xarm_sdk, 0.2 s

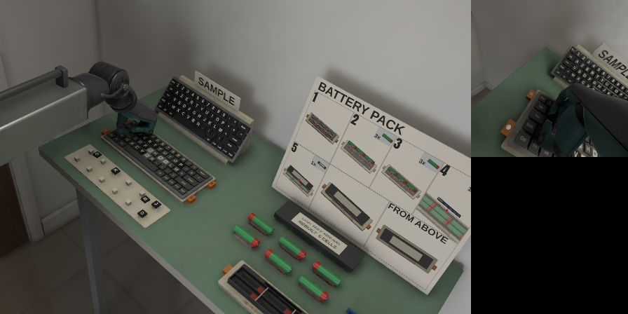R 810 155 2, -16 8 -98, 99 -4 -16, 4, tips 18 31 104, 18 63 103, 7 37 86, -9 31 78, -19 32 70. Base. Camera 216 -597 811, 61 42 -67, 66 -75 12
arm.set_servo_cartesian([810.2, 155.1, 1.9, -170.6, -4.3, 86.8])
arm.set_gripper_position(34)
arm.move_thumb(17.7, 31.2, 104.1)
arm.move_index(18.4, 63.5, 103.3)
arm.move_middle(6.6, 36.6, 86.4)
arm.move_ring(-9.1, 31.0, 78.4)
arm.move_little(-18.5, 32.4, 70.2)
base.move(0.0, 0.0, 0.0)

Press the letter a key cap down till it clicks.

arm.set_servo_cartesian([809.4, 155.1, 11.7, -170.4, -4.2, 86.8])
arm.set_gripper_position(41)
arm.move_thumb(17.7, 30.8, 104.6)
arm.move_index(17.6, 64.6, 106.2)
arm.move_middle(6.5, 36.0, 85.9)
arm.move_ring(-8.7, 30.8, 77.1)
arm.move_little(-17.8, 31.9, 70.6)
base.move(-0.1, 0.0, 0.0)
